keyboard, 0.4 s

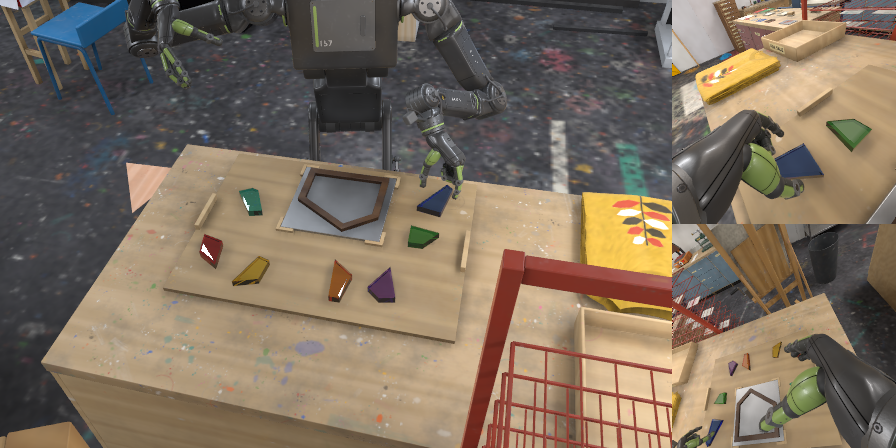R -326 702 1214, 77 57 -28, -53 34 -78, 96, tips 15 -12 123, 21 106 124, 4 106 125, -13 107 122, -28 104 102. L 211 1041 1145, -21 91 -35, -84 1 54, 48, tips 15 -4 124, 15 -90 125, 6 -43 74, -10 -40 66, -22 -39 60. Base. Camera 1111, -3 71 70, 100 4 0

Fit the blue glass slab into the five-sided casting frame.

L> a3 f27 s1 x11 thumb 0 -5 0 index 0 7 0
